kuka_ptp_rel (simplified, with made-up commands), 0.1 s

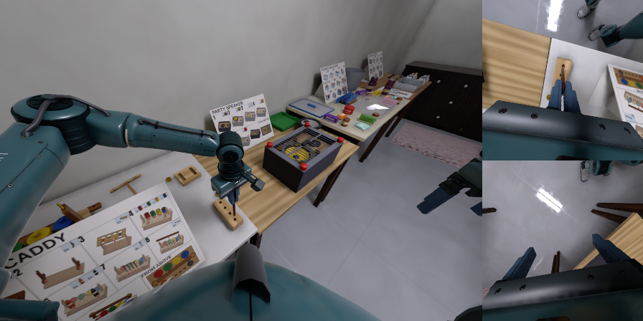R joints 25 106 -27 115 103 -83 17, 325 -462 284, 0 0 -100, 0 100 0, 110. L joints 94 21 -108 103 90 -72 123, 411 40 166, 1 -1 -100, -67 74 -1, 6. Torso joints 471. Base. Camera 113 3 605, 74 3 -67, 4 -100 0

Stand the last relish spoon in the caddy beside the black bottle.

R: PTP_REL {A1 -0.05, A2 -0.06, A3 0.11, A4 -0.01, A5 -0.03, A6 -0.08, A7 0.05}
L: PTP_REL {A1 1.26, A2 1.96, A3 1.05, A4 -1.16, A5 1.60, A6 -1.77, A7 -5.71}
L: GRIP(0.2)
